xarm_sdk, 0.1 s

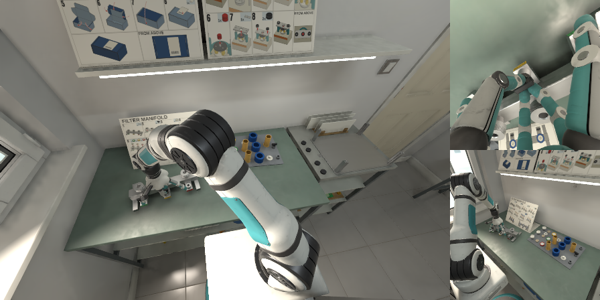R 443 404 81, 0 0 -100, 98 22 0, 9, tips 0 -13 147, 98 -32 141, 7 10 147, -8 10 147, -98 -32 141. Base. Camera 19 176 817, 65 -12 -75, -18 -98 0
arm.set_servo_cartesian([442.9, 403.6, 81.0, -179.8, 0.0, 102.5])
arm.set_gripper_position(47)
arm.move_thumb(0.0, -12.5, 146.6)
arm.move_index(98.0, -32.1, 140.7)
arm.move_middle(7.3, 9.9, 146.7)
arm.move_ring(-7.6, 9.8, 146.7)
arm.move_little(-97.6, -31.7, 140.7)
base.move(0.0, 0.0, 0.0)

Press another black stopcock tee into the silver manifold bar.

arm.set_servo_cartesian([443.2, 404.0, 75.3, -179.8, -0.1, 102.5])
arm.set_gripper_position(0)
arm.move_thumb(0.0, -6.9, 143.6)
arm.move_index(97.9, -32.1, 140.7)
arm.move_middle(5.2, 6.8, 145.1)
arm.move_ring(-6.3, 6.2, 144.9)
arm.move_little(-97.5, -31.7, 140.7)
